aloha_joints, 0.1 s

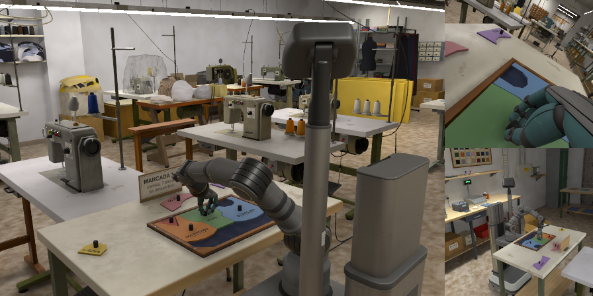R joints -82 41 -84 106 3 59 102, 474 10 866, 27 -1 -96, -7 -100 -1, 8, tips 12 29 105, 19 50 104, 3 49 102. Torso joints 390. Base. Camera -521 868 1428, 70 -67 -25, -69 -72 -1
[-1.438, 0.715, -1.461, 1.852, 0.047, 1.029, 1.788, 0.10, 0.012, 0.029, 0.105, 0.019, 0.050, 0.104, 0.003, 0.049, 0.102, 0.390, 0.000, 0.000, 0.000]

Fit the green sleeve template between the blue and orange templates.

[-1.437, 0.710, -1.468, 1.838, 0.043, 1.043, 1.782, 0.13, 0.012, 0.028, 0.105, 0.019, 0.051, 0.104, 0.003, 0.051, 0.102, 0.390, 0.000, 0.000, 0.000]
